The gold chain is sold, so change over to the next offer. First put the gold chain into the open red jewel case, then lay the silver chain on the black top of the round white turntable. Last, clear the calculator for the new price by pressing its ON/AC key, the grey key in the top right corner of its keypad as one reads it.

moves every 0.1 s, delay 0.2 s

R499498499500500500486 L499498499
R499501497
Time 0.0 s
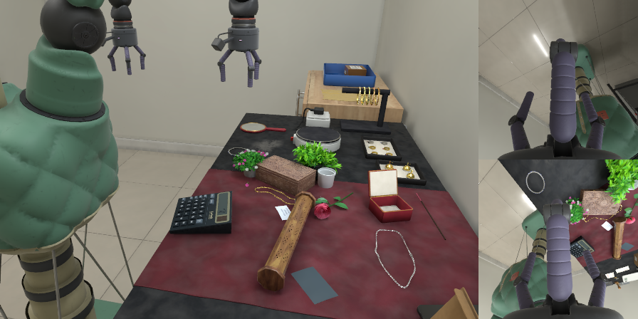C524 R500553498500600500598500479102e464432444 L400558568500600500598500479102e347448518

R500504493500500500473
R502512484
R505521474500500500460
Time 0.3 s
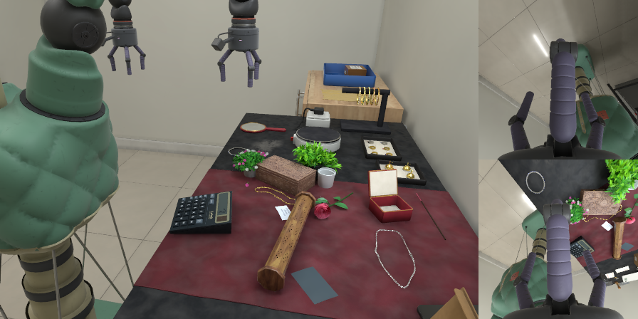C524 R500553498500600500598500479102e464432444 L400558568500600500598500479102e347448518

R507530464500500500464
R509537455500500500466
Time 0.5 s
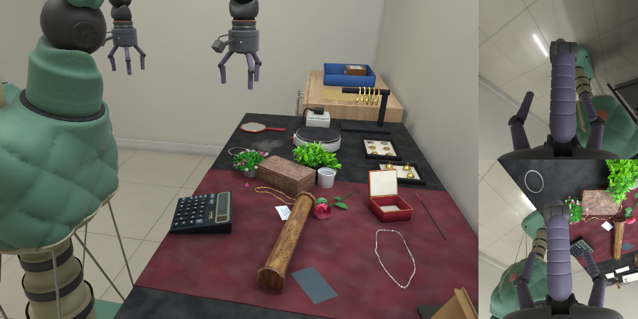C524 R501554496500600500598500479096e465432444 L400558568500600500598500479102e347448518

R510541451
R510543449500500499485
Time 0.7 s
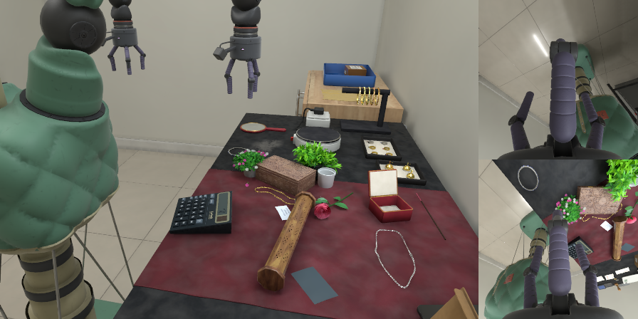C524 R502559491499600500598500479062e466434443 L400558568500600500598500479102e347448518

R511544448
R511544448500500499491
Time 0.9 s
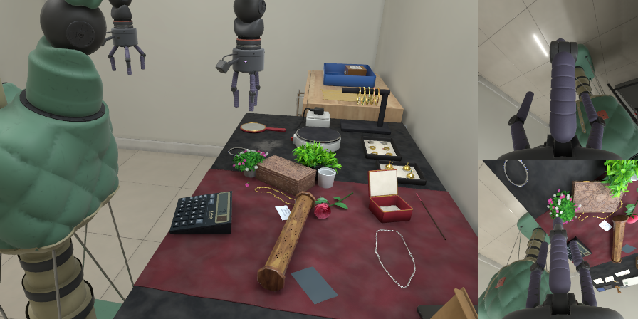C524 R504566484499600500598501479047e469436443 L400558568500600500598500479102e347448518

R510544450
R509545453
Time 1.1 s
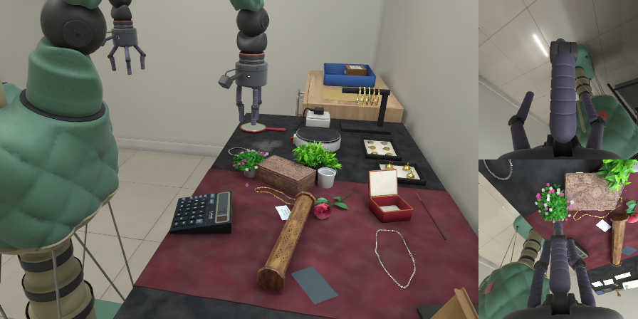C524 R506573475500600500598501479033e472439442 L400558568500600500598500479102e347448518

R508546461
R506548470
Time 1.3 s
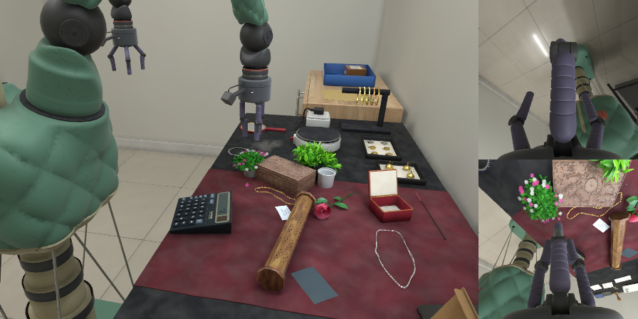C524 R508581467500600500598501479031e477442440 L400558568500600500598500479102e347448518

R504547480
R501545489 L498499500
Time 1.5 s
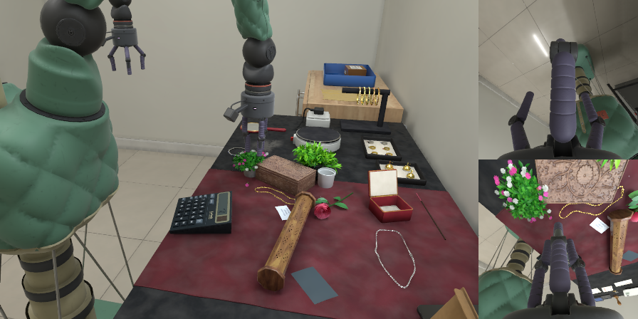C524 R509589460500600500598501479031e481447439 L400558568500600500598500479102e347448518

R500537495
R500527499
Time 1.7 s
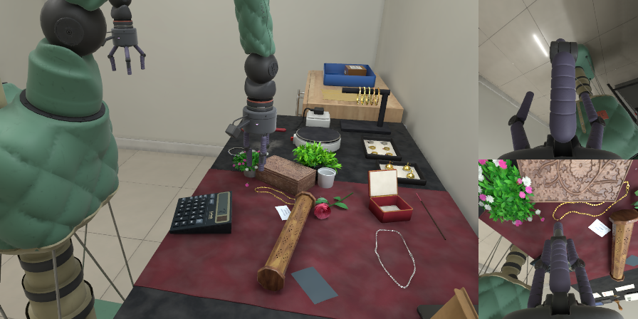C524 R510597456500600500598501479031e486454438 L400558568500600500598500479102e347448518

R499515499
R500506500
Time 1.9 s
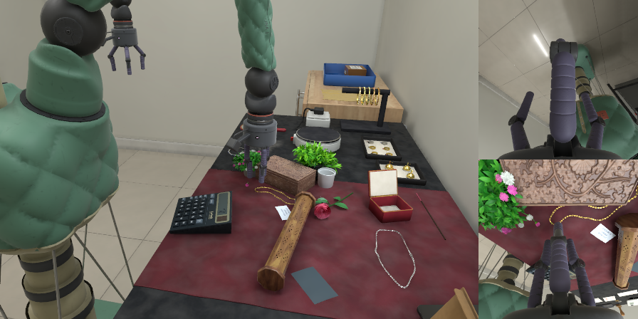C524 R510604455500600500598500479031e489460439 L400558568500600500598500479102e347448519

hold
hold
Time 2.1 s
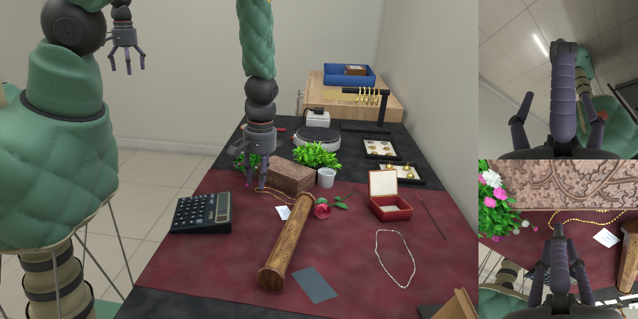C524 R510608455500600500598500479031e490463439 L400558568500600500598500479102e347448519

hold
hold
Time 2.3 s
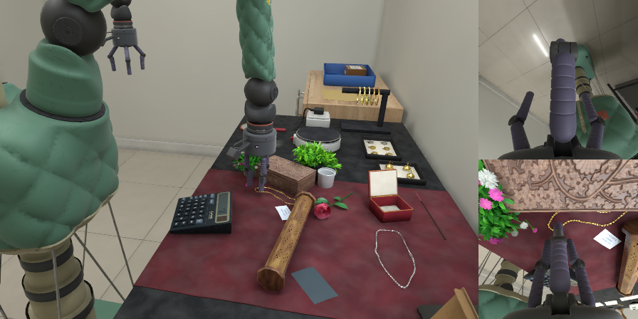C524 R510609455500600500598500479031e490464439 L400558568500600500598500479102e347448519

hold
R498497499
hold
R498497499
hold
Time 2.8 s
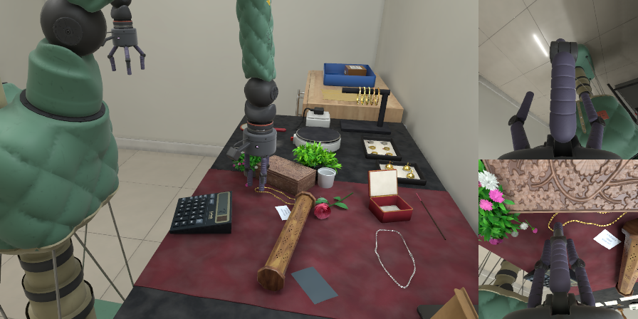C524 R510609455500600500598500479031e490464439 L400558568500600500598500479102e347448519

hold
R499504498
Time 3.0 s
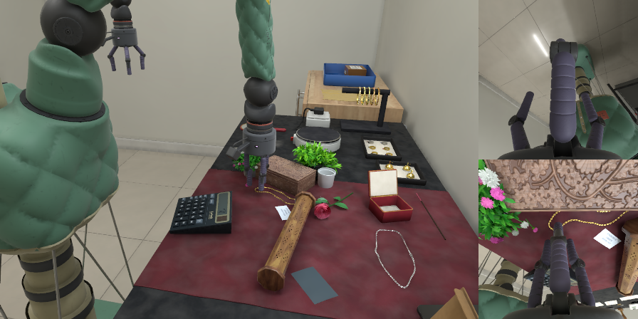C524 R510608455500600500598500479031e490463439 L400558568500600500598500479102e347448519

R499511497
R499514497
R499513498
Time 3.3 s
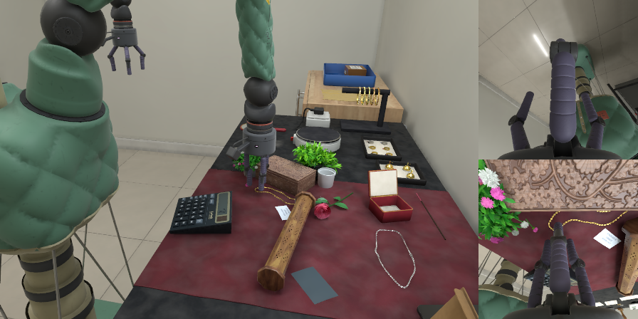C524 R510609455500600500598500479031e490464439 L400558568500600500598500479102e347448519

R499509499
R498506499
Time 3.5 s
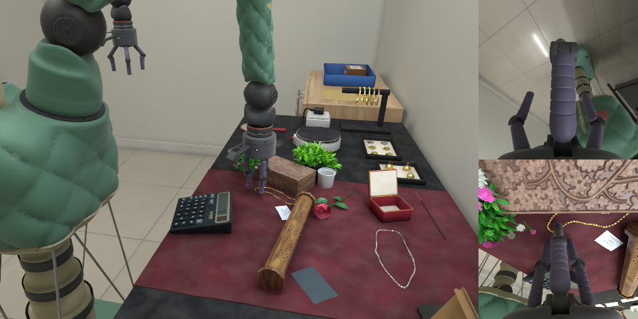C524 R510611454500600500598500479031e491466439 L400558568500600500598500479102e347448519

R499503499
R499502499
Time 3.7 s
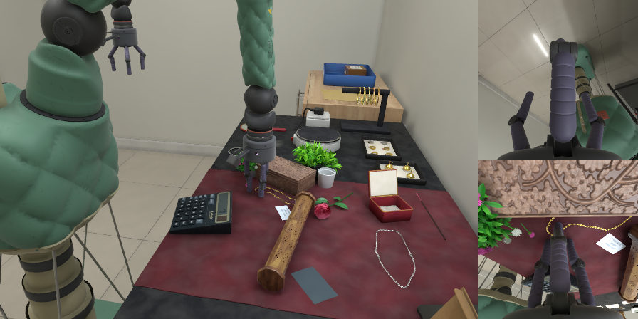C524 R510613454500600500598500479031e492468440 L400558568500600500598500479102e347448519

hold
R499502499500500500490
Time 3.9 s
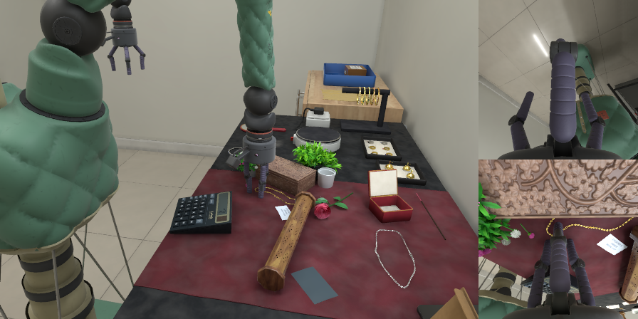C524 R510614454500600500598500479031e492468440 L400558568500600500598500479102e347448519

R499502499500500500490
R499502499500500500490
hold
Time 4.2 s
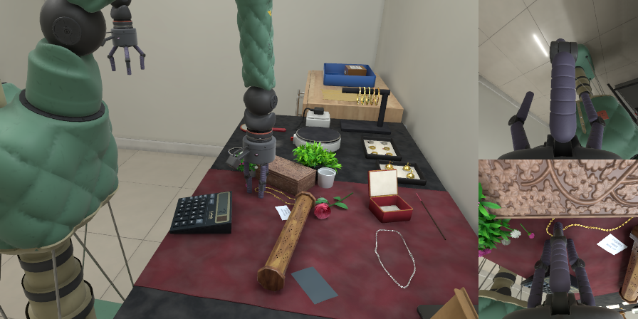C524 R510614454500600500598500479031e492468440 L400558568500600500598500479102e347448519

R499502499500500500476
hold
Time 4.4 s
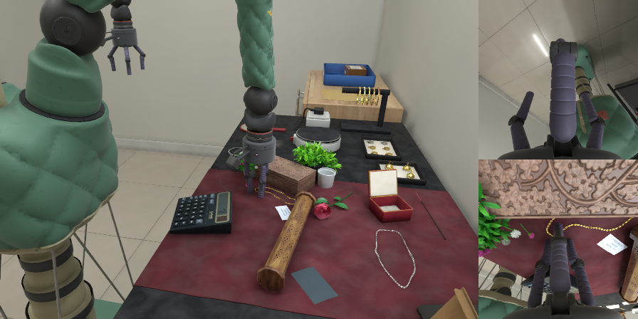C524 R510614454500600500598500479023e492468440 L400558568500600500598500479102e347448519

hold
hold
hold
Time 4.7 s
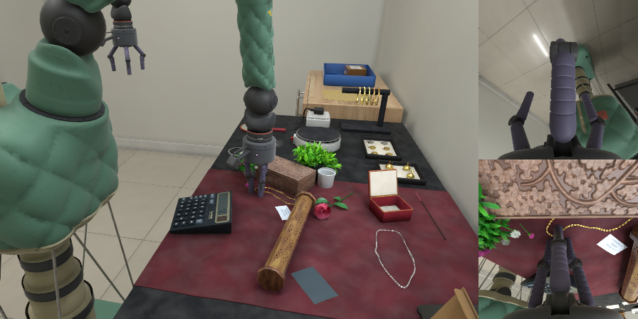C524 R510614454500600500598500479022e492468440 L400558568500600500598500479102e347448519

hold
hold
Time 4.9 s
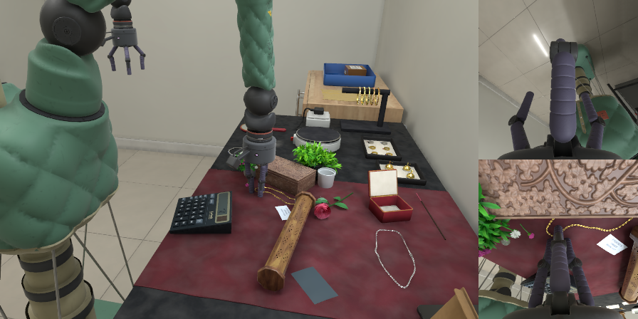C524 R510614454500600500598500479015e492469440 L400558568500600500598500479102e347448519

hold
R499497499
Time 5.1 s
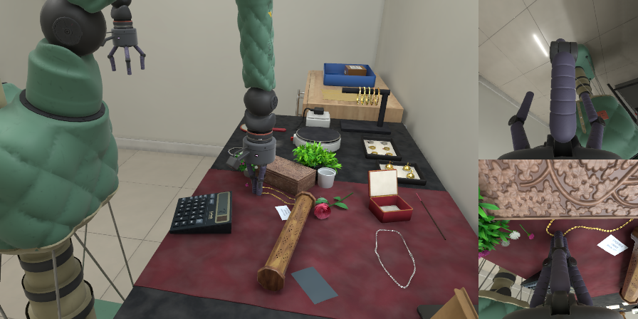C524 R510614454500600500598500479002e492469440 L400558568500600500598500479102e347448519

R499492499
R499480499
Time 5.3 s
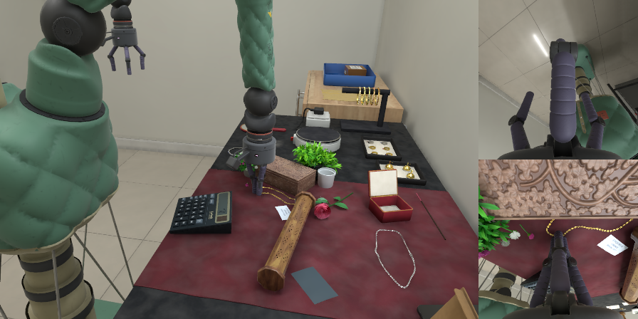C524 R510614454500600500598500479002e492469440 L400558568500600500598500479102e347448519

R499464500
R499453500
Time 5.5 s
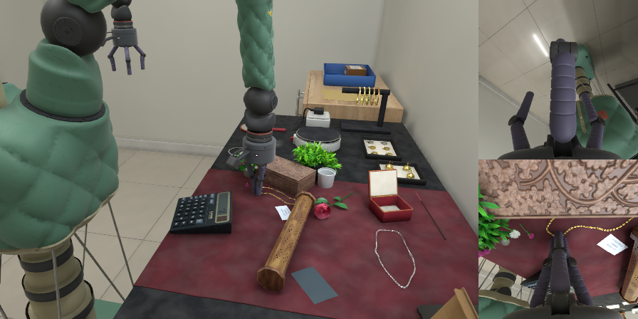C524 R510614454500600500598500479002e492469440 L400558568500600500598500479102e347448519

R498447500
R498452499
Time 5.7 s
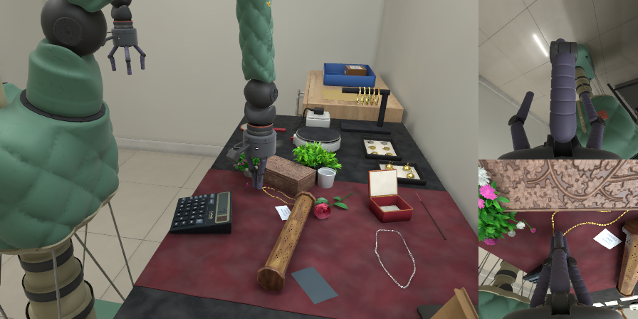C524 R510608454500600500598500479002e490464439 L400558568500600500598500479102e347448519

R498463499
R498476499
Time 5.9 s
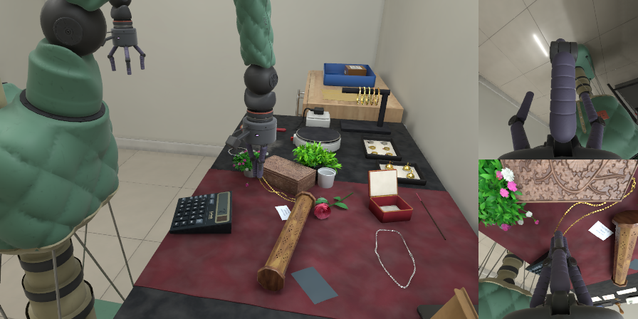C524 R510599454500600500598500479002e487457438 L400558568500600500598500479102e347448519

hold
hold
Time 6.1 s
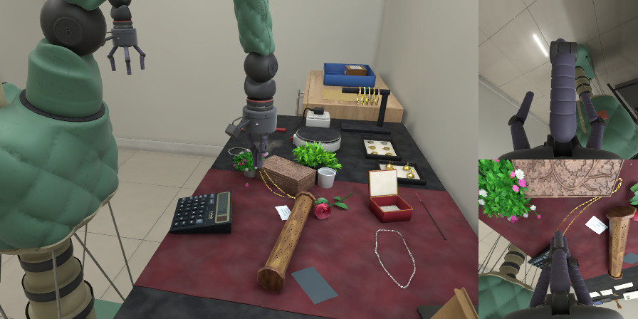C524 R510593454500600500598500479002e484451437 L400558568500600500598500479102e347448519

hold
hold
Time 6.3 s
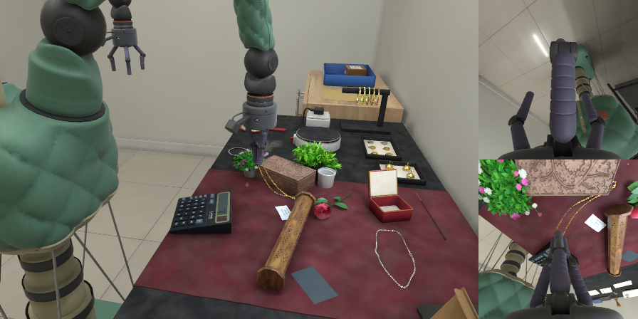C524 R510592454500600500598500479002e483449437 L400558568500600500598500479102e347448519

hold
hold
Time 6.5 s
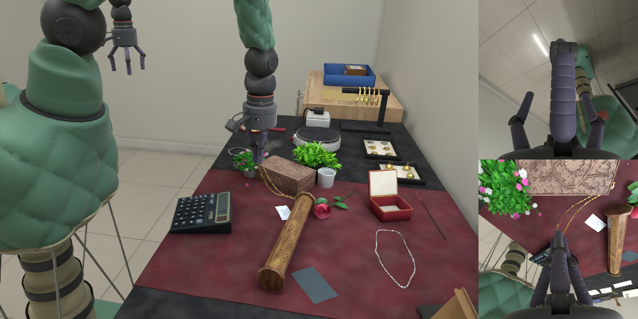C524 R510592454500600500598500479002e483449437 L400558568500600500598500479102e347448519

hold
hold
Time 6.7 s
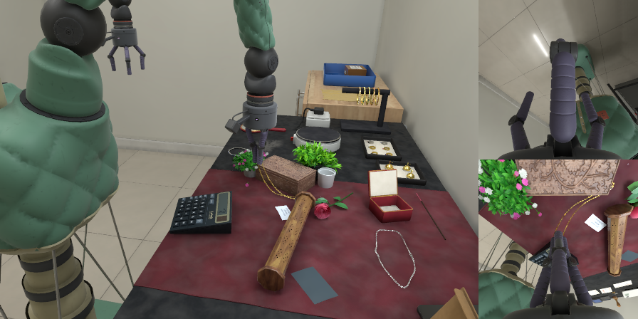C524 R510591454500600500598500479002e483449437 L400558568500600500598500479102e347448519

hold
hold
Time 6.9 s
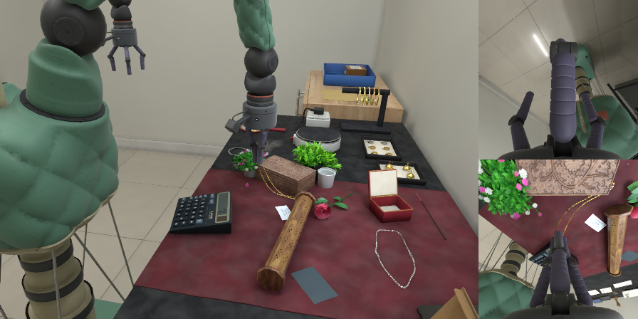C524 R510591454500600500598500479002e483449437 L400558568500600500598500479102e347448519

hold
hold
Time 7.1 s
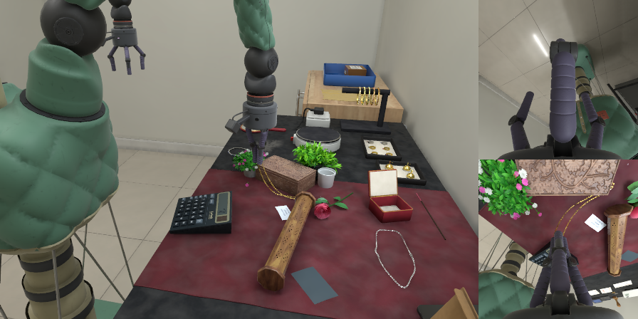C524 R510591454500600500598500479002e483449437 L400558568500600500598500479102e347448519

hold
hold
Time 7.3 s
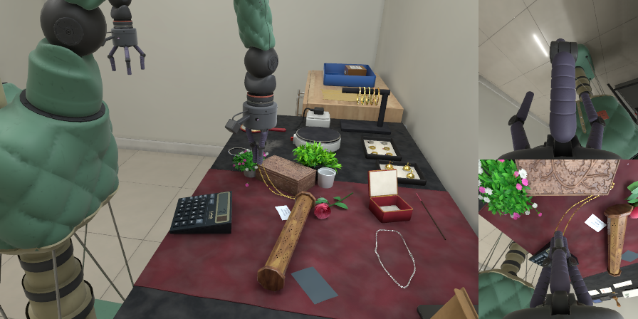C524 R510591454500600500598500479002e483449437 L400558568500600500598500479102e347448519

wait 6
R500495499
R500491499
R501483499500502500500
R501475499500503500500
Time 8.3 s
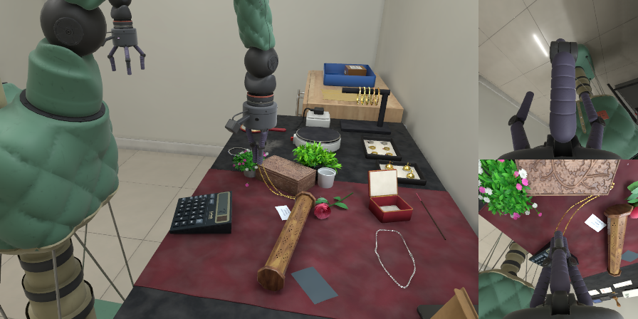C524 R510591454500600500598500479002e483449437 L400558568500600500598500479102e347448519

R501465499500504500500
R502456498500505500500
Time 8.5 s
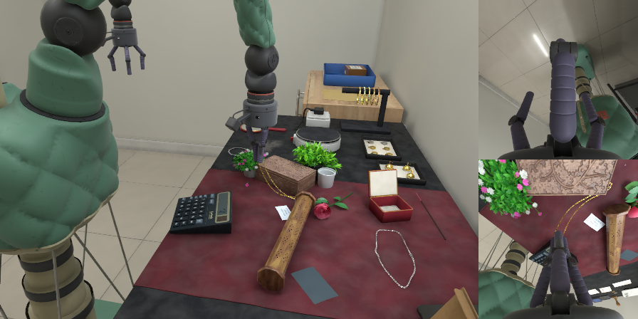C524 R510589454500600500598500478002e482447436 L400558568500600500598500479102e347448519

R503445498500506500500
R504437497501507500500
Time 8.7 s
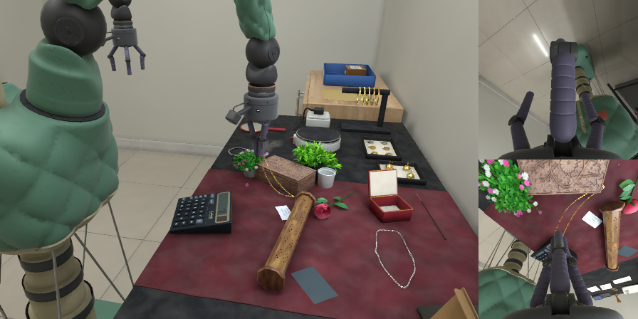C524 R510585454500600500597500476002e479444436 L400558568500600500598500479102e347448519

R504431498501507500500
R505429497500508500500
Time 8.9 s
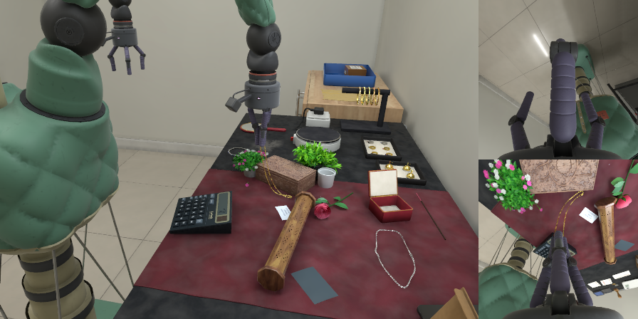C524 R511577454500600500596500473002e474439434 L400558568500600500598500479102e347448519

R508431496500508501500
R513436495500509501500
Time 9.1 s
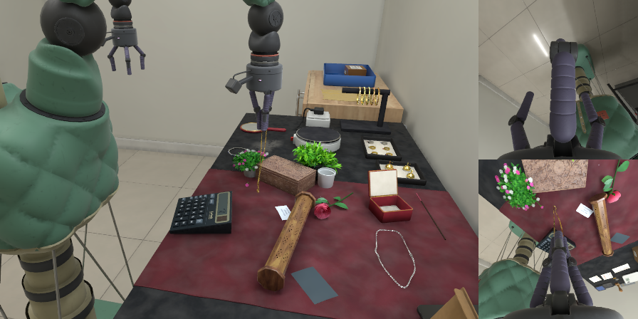C524 R512566453501600500595499469002e467433432 L400558568500600500598500479102e347448519

R521444493500510501500
R528453490500510500500
